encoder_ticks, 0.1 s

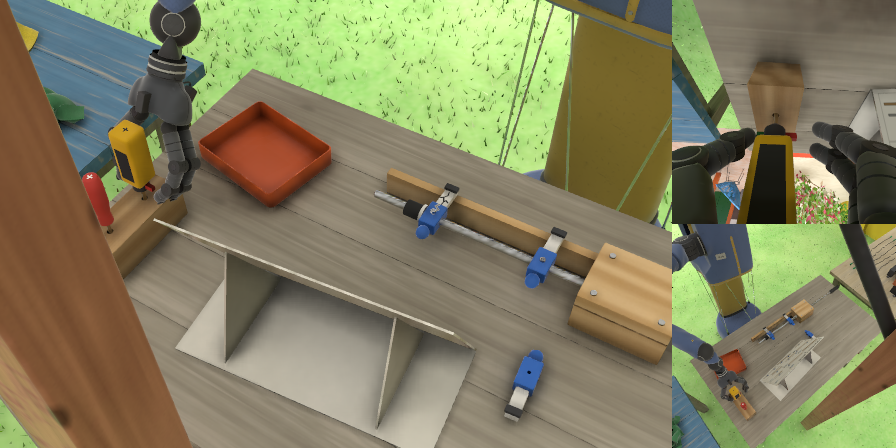R joints 109 49 -122 92 -44 -8 35, 981 -383 117, 54 8 -84, -14 99 1, 72, tips 0 -48 175, 15 46 177, -15 46 176. Torso joints 681. Camera 1431 461 1043, -47 -44 -76, -65 76 -4
3284,2605,655,3099,1548,1962,2441,72,0,-48,175,15,46,177,-15,46,176,681

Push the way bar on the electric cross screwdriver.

3283,2604,656,3100,1547,1962,2443,69,0,-46,175,15,46,177,-15,45,176,680
